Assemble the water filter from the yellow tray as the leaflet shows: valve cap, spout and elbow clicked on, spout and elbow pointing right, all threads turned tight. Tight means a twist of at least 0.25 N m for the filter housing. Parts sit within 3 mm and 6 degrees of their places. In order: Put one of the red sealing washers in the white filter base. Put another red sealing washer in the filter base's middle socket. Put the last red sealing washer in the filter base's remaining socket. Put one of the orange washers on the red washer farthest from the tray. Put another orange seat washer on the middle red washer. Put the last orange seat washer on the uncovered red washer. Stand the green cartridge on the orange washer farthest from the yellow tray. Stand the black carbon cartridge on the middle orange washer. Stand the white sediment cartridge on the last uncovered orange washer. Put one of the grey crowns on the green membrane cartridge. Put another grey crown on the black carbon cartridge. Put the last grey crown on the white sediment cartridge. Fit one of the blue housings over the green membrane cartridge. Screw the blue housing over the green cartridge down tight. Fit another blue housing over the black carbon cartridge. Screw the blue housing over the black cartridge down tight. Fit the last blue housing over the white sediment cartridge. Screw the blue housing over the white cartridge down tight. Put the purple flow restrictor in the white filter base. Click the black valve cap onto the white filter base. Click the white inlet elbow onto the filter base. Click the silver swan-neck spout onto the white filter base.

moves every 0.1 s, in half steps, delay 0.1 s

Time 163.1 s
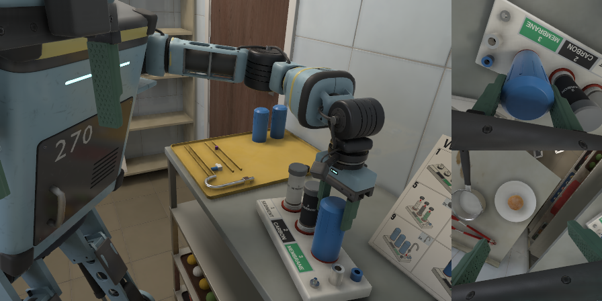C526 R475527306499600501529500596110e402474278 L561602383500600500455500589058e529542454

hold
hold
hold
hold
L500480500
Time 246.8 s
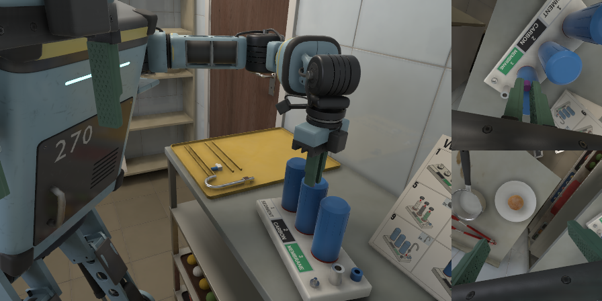C526 R475527306499600501529500596110e402474278 L551585388499600500577500564010e529534465

L538512404498514498500
L534538417500512498500
L528566436500508498500
L518588463
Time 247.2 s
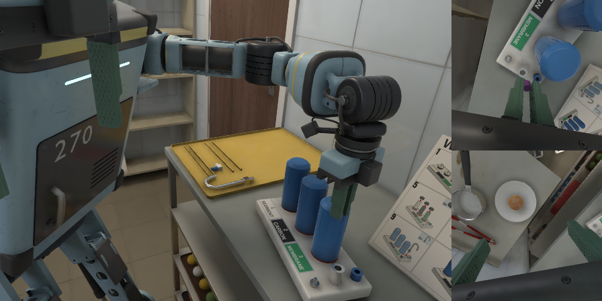C526 R475528306499600501529500596110e402474278 L558591368499600501583500556010e528535441

L512592484498502498500
L505578497
L502554500
L502528500
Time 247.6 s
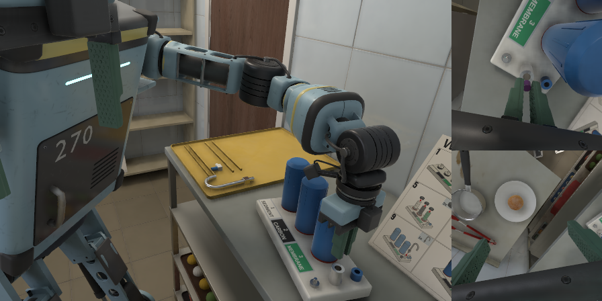C526 R475527306499600501529500596110e402474278 L560609365500600500584500555010e525545433

hold
L500502502
hold
L500502500
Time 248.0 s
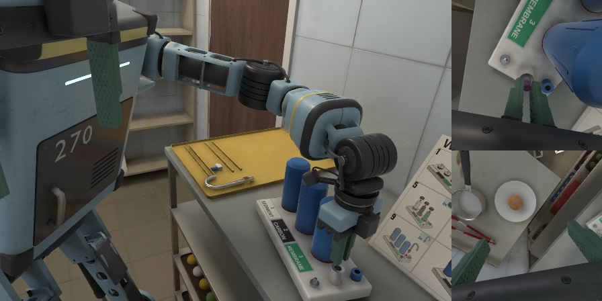C526 R475527306499600501529500596110e402474278 L560611365500600500584500555010e525546433

L502508498
L502516498500500502500
L500518498
L500514498
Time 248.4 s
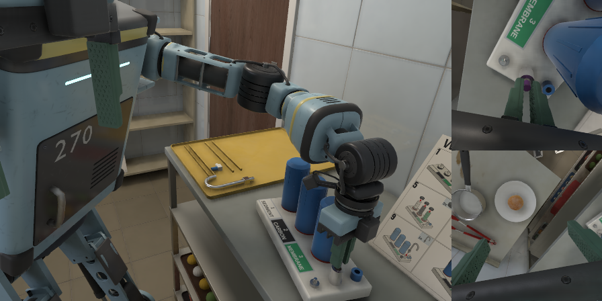C526 R475528306499600501529500596110e402474278 L561614365499600500584501555010e525547432

L502512500
L502512502
L500508500
hold
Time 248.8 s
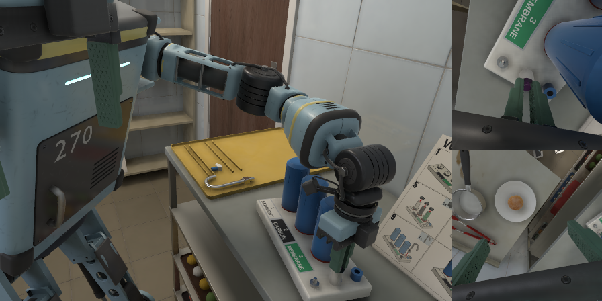C526 R475527306499600501529500596110e402474278 L561616365499600500583501555010e524549431

hold
hold
L500500500500500500510
hold
hold
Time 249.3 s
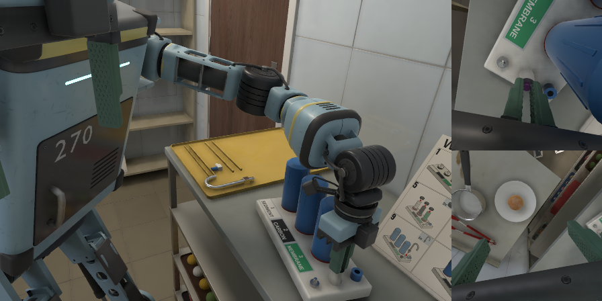C526 R475527306499600501529500596110e402474278 L561616364500600500583500555018e524549431

hold
hold
hold
L500480500
L500454500500500500519
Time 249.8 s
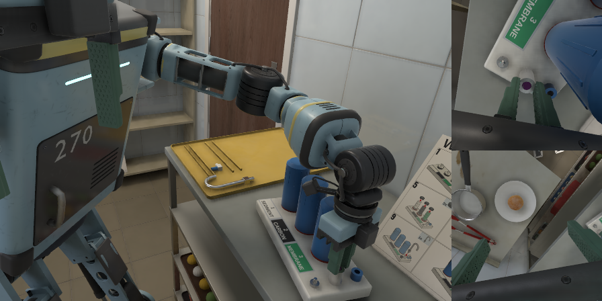C526 R475528306499600501529500596110e402474278 L561616364499600500583501555020e524549431

L500426502
L499410506
L502402519500498500500
L504408538500494500500
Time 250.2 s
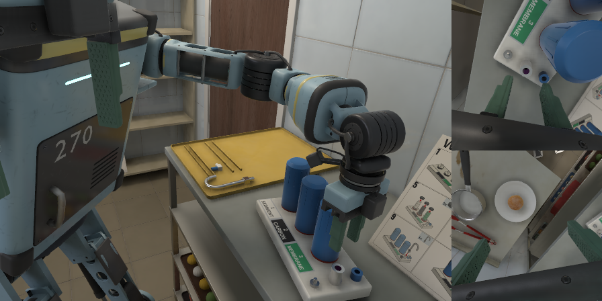C526 R475527306499600501529500596110e402474278 L561599365500600500583500555039e526541434

L507430563500490500500
L511454586500486500500
L512478601500482502500
L510492606500480502500
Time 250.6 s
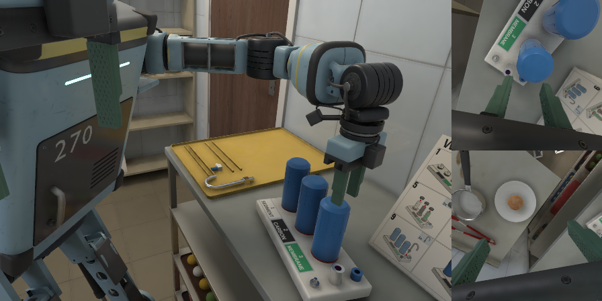C526 R475528306499600501529499596110e402474278 L563585381501600499578500562039e529534448

L510502606502478502500
L513502605502476500500
L512500607500472500500
L512500609500472500500e479494590
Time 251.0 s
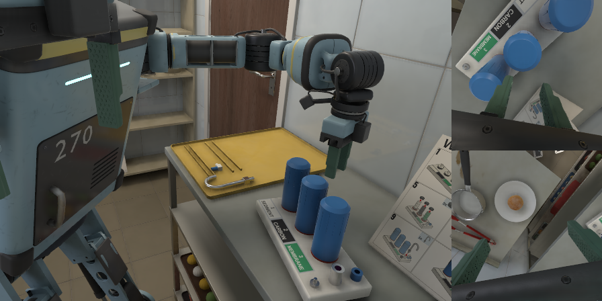C526 R475528306499600501529499596110e402474278 L565585404500600500566500575039e528534470

L512500609500472500500
L511500604500472500500
L510504606500470502500
L512504607500472502500
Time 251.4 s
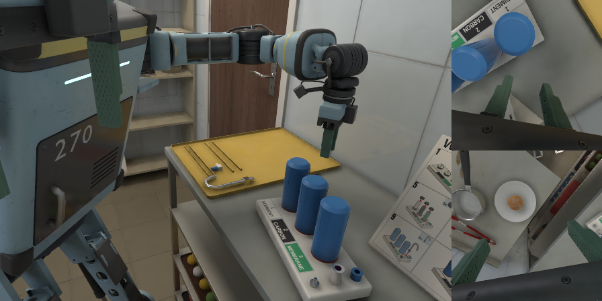C526 R475528306499600501529499596110e402474278 L567585428500600499548500588039e522534489

L513508605502474500500
L511512604502472500500
L511518604500474500500
L513524605500476500500
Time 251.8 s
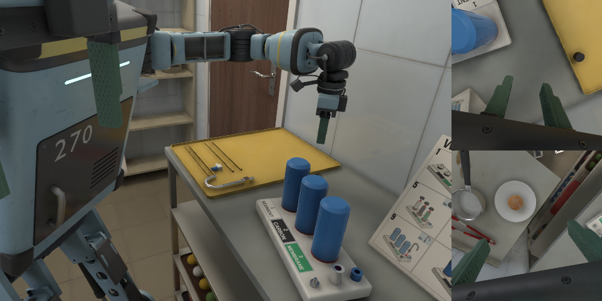C526 R475527306499600501529499596110e402474278 L570587452500600500528500596039e515535503

L512534601500480500500
L510544598500482500500e470506537
L510556588500484500500
L509566575500488500500
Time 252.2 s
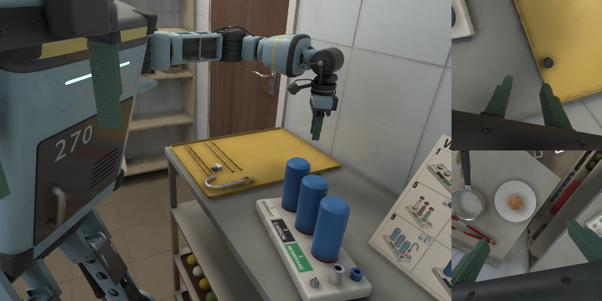C526 R475528306499600501529500596110e402474278 L572596474500600499513501599039e507537513

L507580557502492500500
L504586540502494498500
L502574519
L500554508
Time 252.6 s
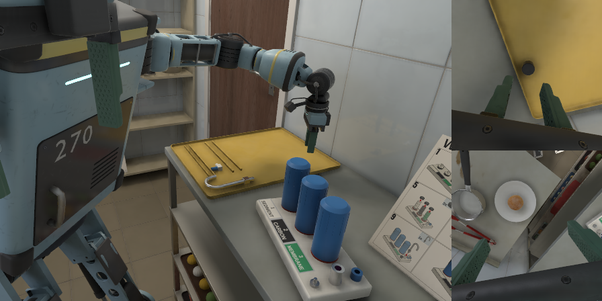C526 R475527306499600501529500596110e402474278 L573613485500600500507500600039e504542515

L502526500
L500508500
L500500500
hold
